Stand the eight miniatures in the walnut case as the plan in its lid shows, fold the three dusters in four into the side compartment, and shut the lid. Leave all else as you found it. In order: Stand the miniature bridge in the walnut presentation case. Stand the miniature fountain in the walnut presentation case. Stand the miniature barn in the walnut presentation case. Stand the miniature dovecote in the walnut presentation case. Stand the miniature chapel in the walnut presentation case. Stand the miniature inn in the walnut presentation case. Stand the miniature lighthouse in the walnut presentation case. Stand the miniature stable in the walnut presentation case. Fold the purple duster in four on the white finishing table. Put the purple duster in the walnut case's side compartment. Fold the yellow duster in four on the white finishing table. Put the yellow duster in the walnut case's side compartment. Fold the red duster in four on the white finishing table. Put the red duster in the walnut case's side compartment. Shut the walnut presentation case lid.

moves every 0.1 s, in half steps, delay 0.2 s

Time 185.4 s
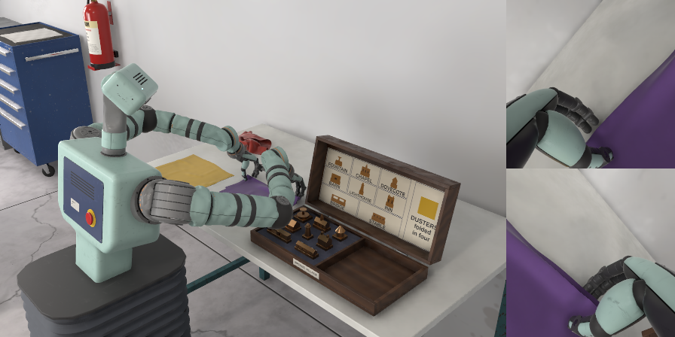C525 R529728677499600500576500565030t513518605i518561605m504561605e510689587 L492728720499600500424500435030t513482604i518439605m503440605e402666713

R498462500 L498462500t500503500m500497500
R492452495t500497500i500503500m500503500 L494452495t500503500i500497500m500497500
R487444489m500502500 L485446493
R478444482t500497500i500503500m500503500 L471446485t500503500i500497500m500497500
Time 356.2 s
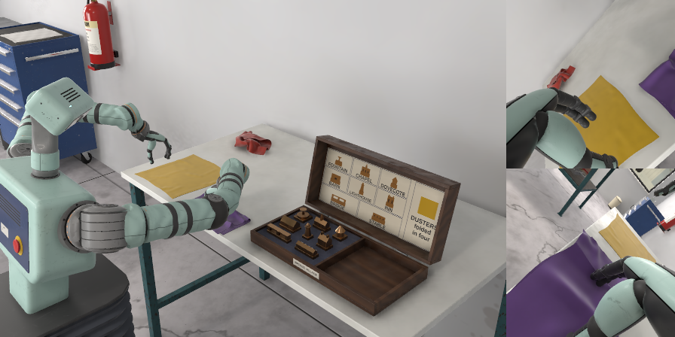C525 R463730661498600501435498576081t513490603i518589604m504589605e468680573 L415696696500600500424500435048t512491605i518430606m503430606e323648688

R498486496498502498500t500504502i500497501
R498474496m500497500
R501464494500504498500t500504501i500496501m500497500
R503456486500512498500t500507501i500496501m500499500
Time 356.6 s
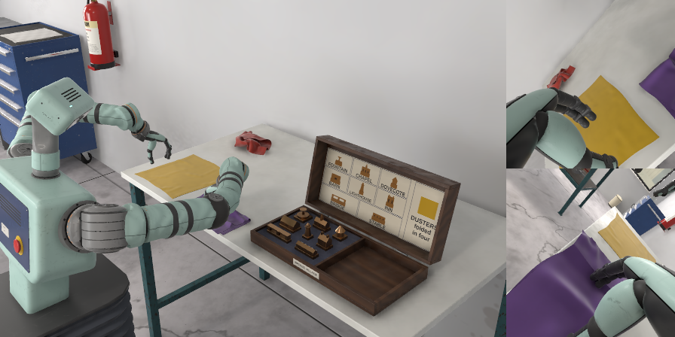C525 R463728661499600501435499576081t513492604i518586605m504586605e468679573 L415696696500600500424500435048t512491605i518430606m503430606e323648688

R504452480500520500500t500514502i500492502m500497501
R504452476500526502500t500501500i500499500m500499500
R506452474500530502500t500507501i500496501m500496500
R506454474500532500500t500496499i500503499m500499500e525460464
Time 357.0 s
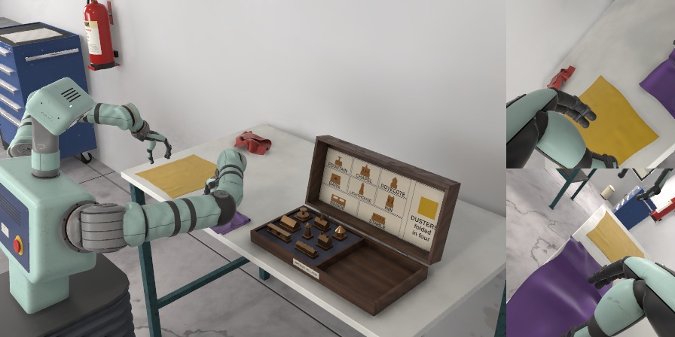C525 R464718658500600501447499585067t513502606i518580607m504583606e474673566 L415696696500600500424500435048t512491605i518430606m503430606e322648688

R504456474500530500500t500499499i500500499m500497500e521458468
R504458476500526502500
R504464478500524502500t500500499i500499499m500497500
R504470482500520500500t500501500m500499500
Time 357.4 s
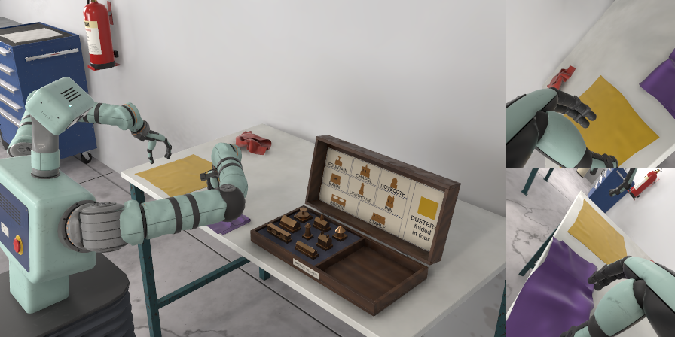C525 R465709653500600501467499594067t513500605i518580606m504580606e480664558 L415696696500600500424500435048t512491605i518430606m503430606e322648688

R503474486500516500500t500509501i500495501m500497500
R501478488500512500500t500501500i500498500m500499500
R501484490500508500500t500506500i500496500m500498499
R501490494t500512499i500492500m500496499
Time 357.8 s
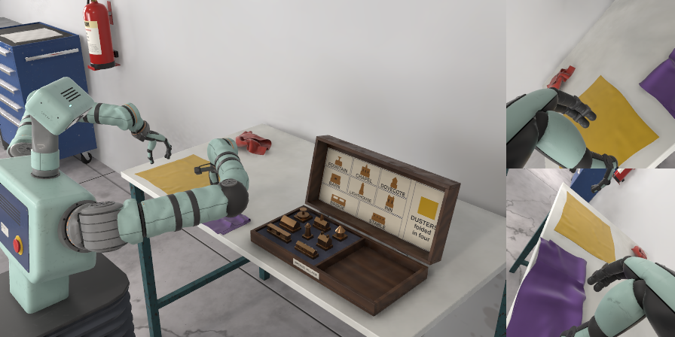C525 R466704650500600501480499598060t513505605i518577606m504578606e481659554 L415696696500600500424500435048t512491605i518430606m503430606e323648688

Rt500500499i500501500m500499500
Rt500493499m500501500
Rt500490500
hold
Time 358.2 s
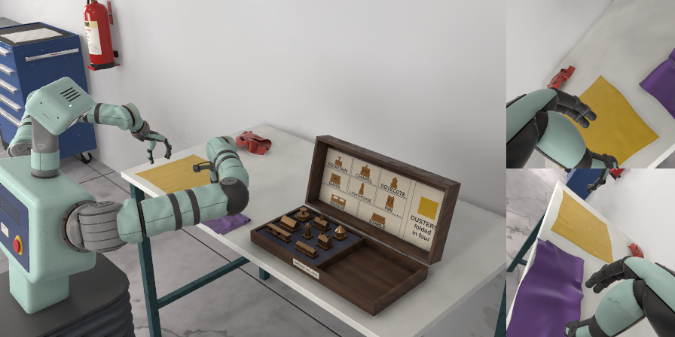C525 R466703650500600501481499598056t513507604i518576606m504576605e482659554 L415696696500600500424500435048t512491605i518430606m503430606e323648688

R498498496500502500500 B501500500
B509500500
R500498498 B522500500
B535500501
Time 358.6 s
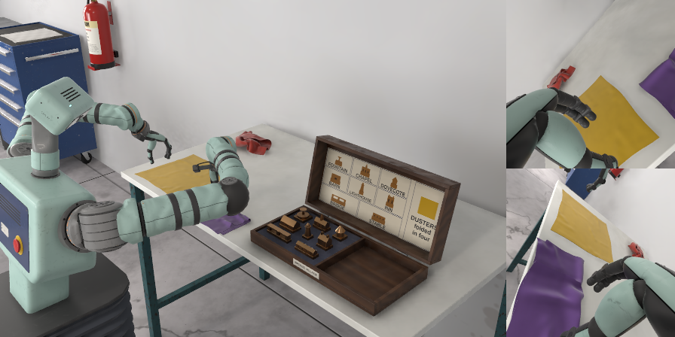C525 R466703650501600501482499598064t513501605i518577606m504577605e483659555 L416696696501600500424501435048t512491605i518430606m503430606e324648689

B544500501
B548500501
B545500501
B536499501
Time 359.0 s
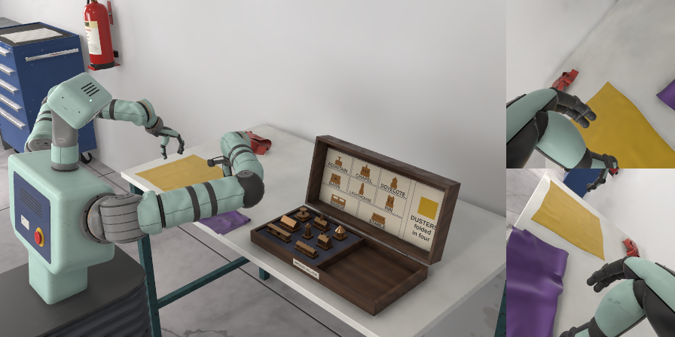C525 R481704663500600500482500598064t513501605i518577606m504577605e496659567 L430697709500600500424500435048t512491605i518430606m503430606e337648701

B524499500
hold
hold
hold
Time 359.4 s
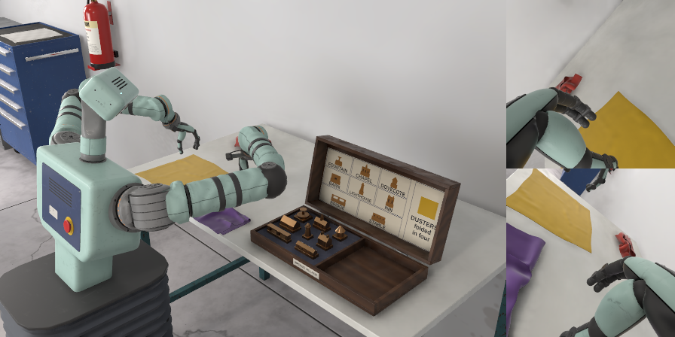C525 R489704670500600501482499598064t513501605i518577606m504577605e505658574 L438697716500600500424500435049t512491605i518430606m503430606e344648707

hold
hold
hold
hold
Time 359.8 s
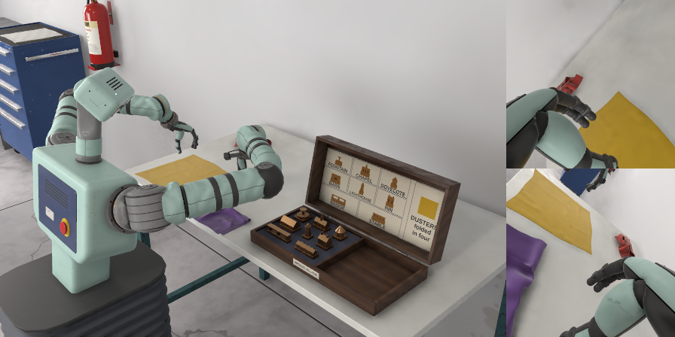C525 R488703670500600501482499598064t513501605i518577606m504577605e504659574 L437696715500600500424500435049t512491605i518430606m503430606e345648707

hold
hold
hold
R498500496t500501500i500499500 L503502492500504498500
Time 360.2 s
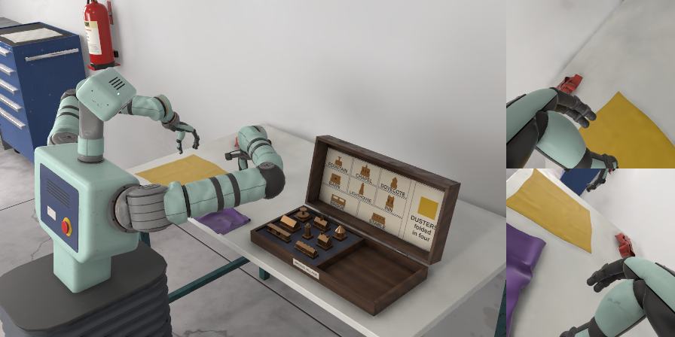C525 R488703669500600501482499598064t513501605i518577606m504577605e504658574 L438696715501600500424500435049t512491605i518430606m503430606e345648707

R497504494502502500500t500505500m500498500 L505506486500508498500t500499500i500502500m500501500
R497508492504504500500t500502500i500500499 L508510481502510496500t500495500i500503500m500502500
R495510488506506501500t500504500i500497500m500495501 L508514473503514494500t500498500i500502500m500503500
R491512485508506501500t500503500i500497500 L511520463503520492500t500494500i500503500
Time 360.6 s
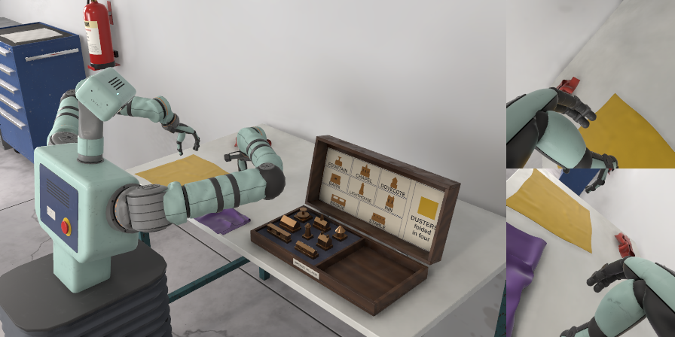C525 R488705669500600502483498599060t513504605i518576606m504576605e505659573 L439698713502600501421502439046t513490605i518431606m503431606e345649707

R489516483508508501500t500504500i500495500m500495500 L516524459503524492500t501486498i500509499m500506499
R487520483508508501500t500504500m500495500 L518528455505528490500t500499500i500501500m500501500
R487520483510508501500t500504500i500494500m500495500 L518530453505530488500t501491499i500507499m500505499
R488522481510508501500t500504500m500495500 L518532451503530488500t500502500i500501500m500502500
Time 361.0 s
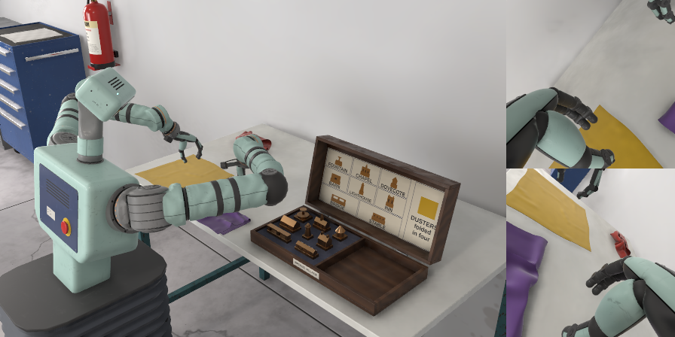C525 R486709666500600508489492599051t513507605i518572605m504571605e506662568 L442704705508600503412509454031t513481604i518437605m503435605e345653708

R488522481508510501500t500506500i500493500m500495500 L518532451503530490500t500496500i500504500
R490522481508510501500t500504500m500495500 L516530451503530490500t501487497i500509498m500505499
R488520481510510503500t499506500i500495500m500495500 L516530453503528488500t499498500i500504500m500504500
R488520481510508501500i500495500m500495500 L518532453503528488500m500504501
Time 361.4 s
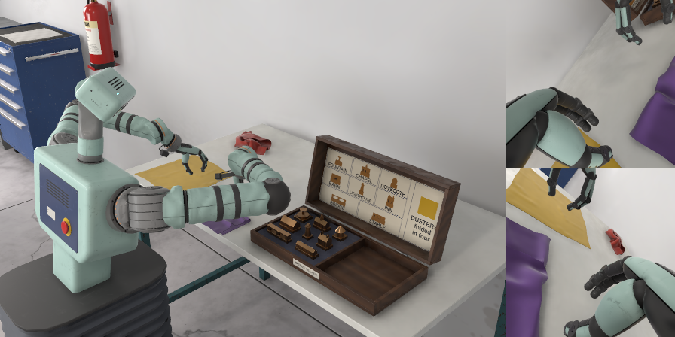C525 R484714663501599515496485599040t513513605i518565605m504564606e508666563 L447711695517599502405517475025t513478604i518441605m503438605e347660709

R489522483510508501500t500506500i500495500m500494500 L518532453503528490500t499502501m500500501
R491524485508508501500t500504500i500494500m500494500 L516532457503526490500t501489497i500507498m500503499
R493526485508508501500t500504500i500495500 L514532461503524490500t500501500i500501500m500502499
R495528488508508501500t500505500 L509532469501518490500t501490497i500507498m500506498
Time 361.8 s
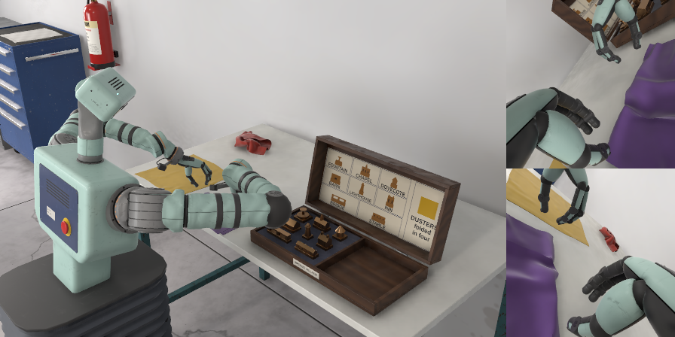C525 R482719660501598522503478598028t513518605i518559605m504558606e508674559 L451719685525597501403525496019t513474603i518445605m503441605e349667709

R497530490506506499500t500508499i500495499m500497499 L504530478501514492500t499506502i500497501m500501501
R497528494t500502500i500499500m499500500 L501526486501508494500t500497500i500501500m500501500
R498524498t500501500 L501522492498504496500t499507502i500496501m500499501
R498518498m500501500 L500518496i500498501
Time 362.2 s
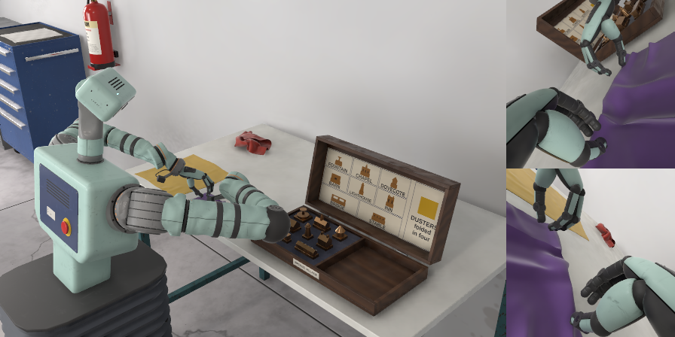C525 R481726658502597526507474596018t513524604i518554605m504555605e507681556 L453726680530595498405530507014t513472603i518447604m503445605e350674708

R498512498t500499500 L500512498500500500500t500505501
R500504498 L498506498
hold
Lt501504501
